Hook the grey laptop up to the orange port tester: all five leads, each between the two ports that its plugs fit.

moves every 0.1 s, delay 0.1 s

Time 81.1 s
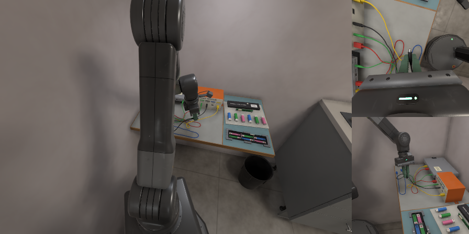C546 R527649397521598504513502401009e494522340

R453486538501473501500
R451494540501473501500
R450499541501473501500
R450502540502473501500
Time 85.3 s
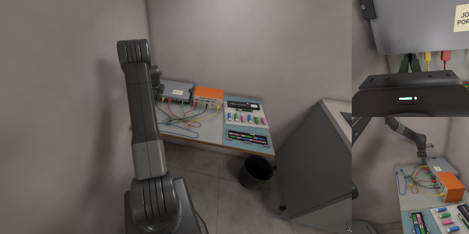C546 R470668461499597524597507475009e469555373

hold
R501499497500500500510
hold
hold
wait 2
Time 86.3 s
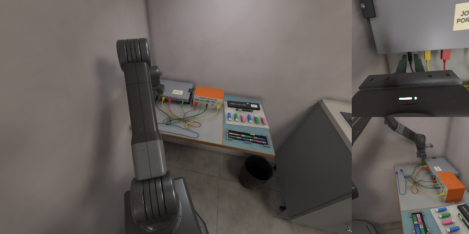C546 R470668460499597524597507476019e469554373

R499482492500496500500
R498480487500490500503
R496484480499482499500
R495490475499475499500
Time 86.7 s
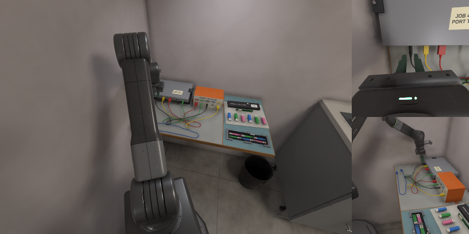C546 R469660456497597524599507486021e470548369

R495495472500470499500
R495497470500468498500
R495498469499467498500
R495498469499466499504
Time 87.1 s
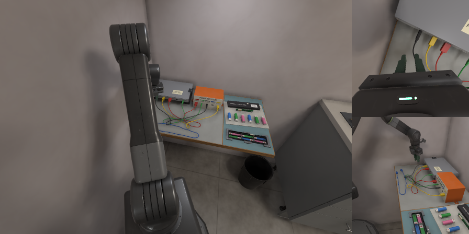C546 R467658442488597519592504538022e471539361

R495498469500467499500
R495499469501467498500
R495498469501466498500
R496498469500467499503
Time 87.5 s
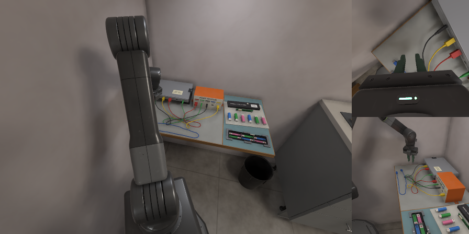C546 R465658430483598513567502574026e472536357

R496499470500468499500
R496500471501469499500
R497504475501475499500
R497510479500482500500
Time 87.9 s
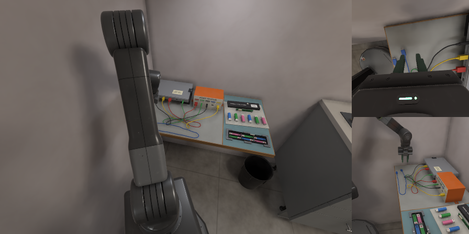C546 R463658418480598505525500597029e472532353

R498515485500490500500
R499517490
R499514494
R500509497500500500500
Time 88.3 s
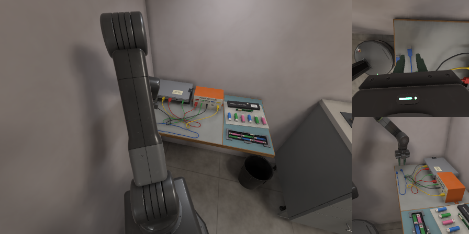C546 R462666412479598503513500599029e471533354

R500504498
R500502499
hold
hold
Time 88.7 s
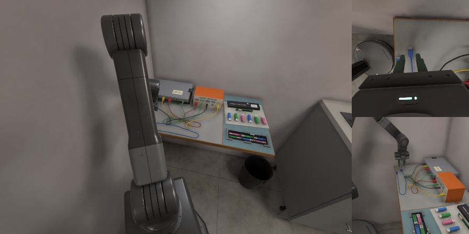C546 R462667412479598503512500599029e471534355

hold
R501503499
R500507499
R500513500500499500500
R500517500
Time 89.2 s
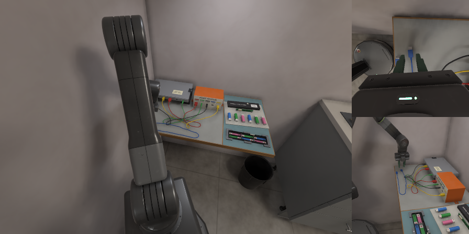C546 R462671412479598502512500599029e470536358

R500518499
R499515499
R500510499
R500506500
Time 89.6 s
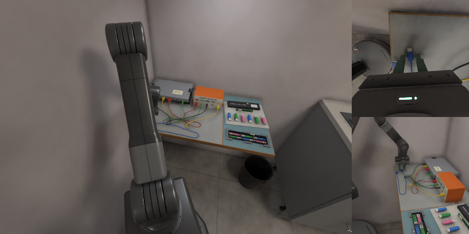C546 R462677412480598502512500599029e469540362

hold
R500500499
R500499499500499500470
hold
hold
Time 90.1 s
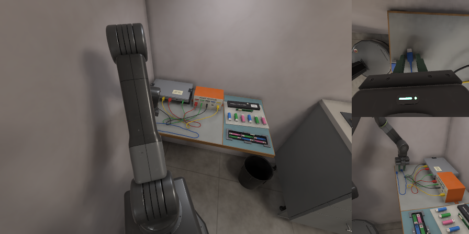C546 R462678412479598502511500599029e469541362

hold
hold
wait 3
R500494499
R501486499500501500500
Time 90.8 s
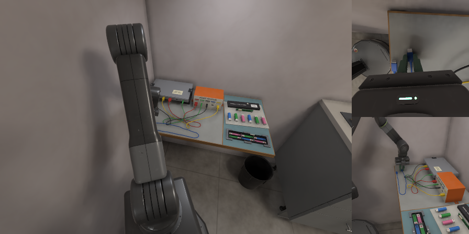C546 R462678412479598502511500599015e469540362

R502477500500503500500
R504471502500505500500
R509471506500513501500
R514474510500522501500
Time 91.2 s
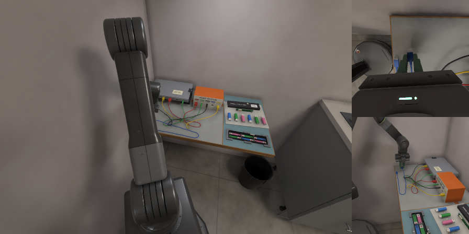C546 R462669412480598503515500599015e471535357

R519479513501529501500
R522482516501533501500
R524487517501534501500
R526492518501534501500
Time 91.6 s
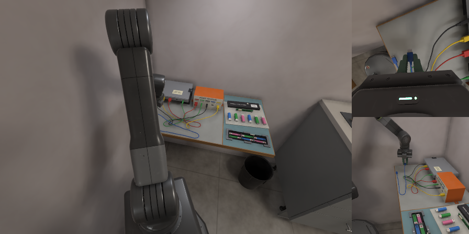C546 R470659418481597512554500584015e476531352

R526496519501534501500
R527499519501535500500
R527500519502535500500
R527501519502534500500
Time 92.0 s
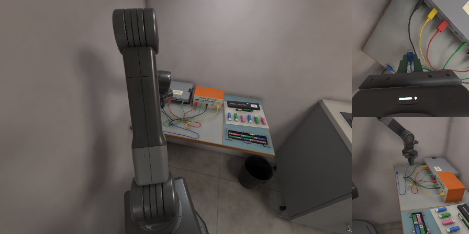C546 R482658427489597521589500545015e479531353

R527503519502534500500
R525506519502533500500
R523509518501527500500
R520512518501520500500
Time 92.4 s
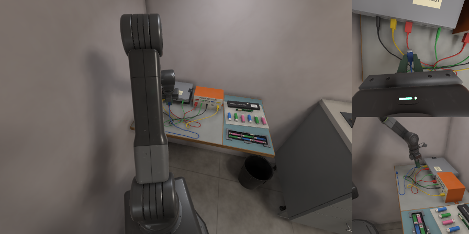C546 R494659436501596527600500495015e481535358

R515515518501511500500
R511515517501504499500
R507511514
R504506511
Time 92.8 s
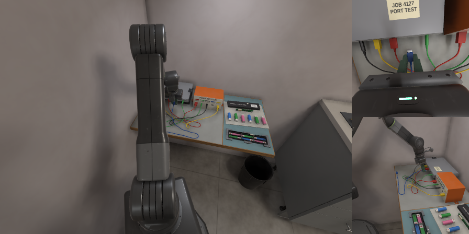C546 R501666444507596526597500476015e484543366

R502502507
R501500504
R500499502
hold
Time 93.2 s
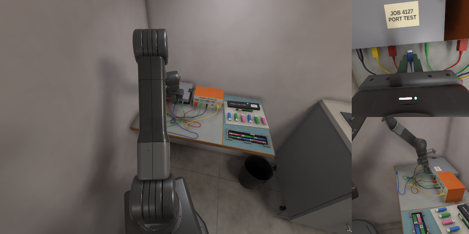C546 R503668448507596527597500476015e484546368

hold
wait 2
R500499500
R500499501
R501499503
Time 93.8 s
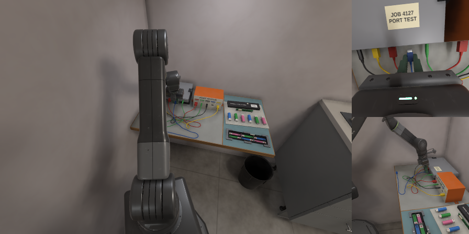C546 R503668448507596527597500476015e484546369

R501499505
R501499506
R501499507
R502499509
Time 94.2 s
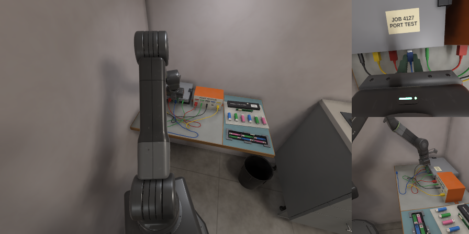C546 R503668451507596526597500476015e485547370

R503499511
R503499513
R503499514
R502499510
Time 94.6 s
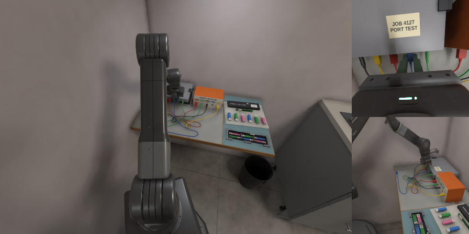C546 R504668454507597524597499475015e485550373

R502499508
R501499504503500500500
R500499500
R500499498
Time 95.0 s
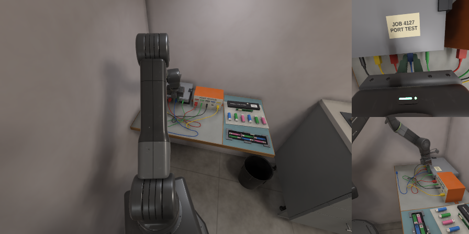C546 R504668453506597525597500475015e485549372

R500499497
R500499497
hold
hold
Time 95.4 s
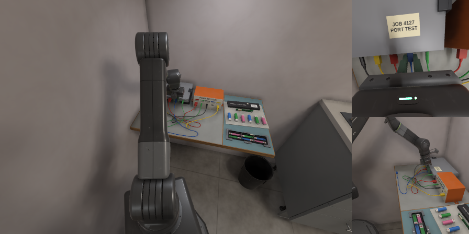C546 R504668452507596527597500475015e485548370

R500499497500500500510
hold
hold
hold
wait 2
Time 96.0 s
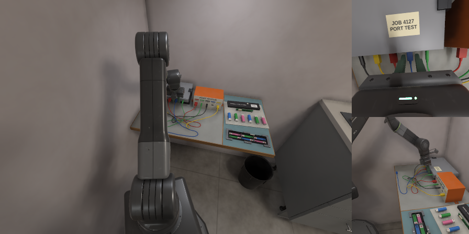C546 R504668452507596527597500475025e485548370

R499496498
R499491497
R496484493500497500500
R492480486500492500500
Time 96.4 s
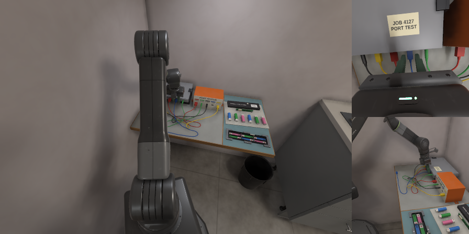C546 R503665451506596527597500476025e485547369

R487482478499484500500
R480488471499475500500
R475494466498469500503
R474497463498467500500
